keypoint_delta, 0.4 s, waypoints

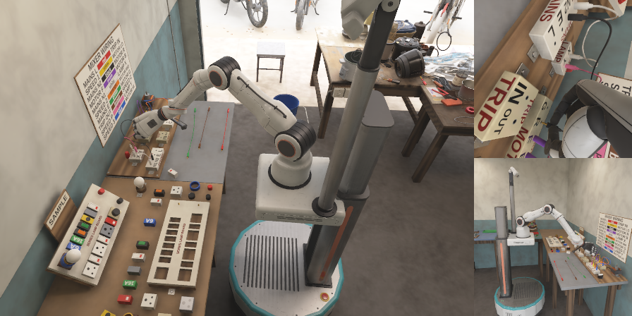R -508 1072 1289, -59 52 62, -62 19 -76, 0, tips 22 55 155, 26 79 157, 9 64 89, -15 61 79, -31 60 72. Base. Camera 1132, 0 71 71, 100 0 0

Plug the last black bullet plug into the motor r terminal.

R506502500501501499501501499t504513494i503488492m500500500r500500499l500500499 B500500500
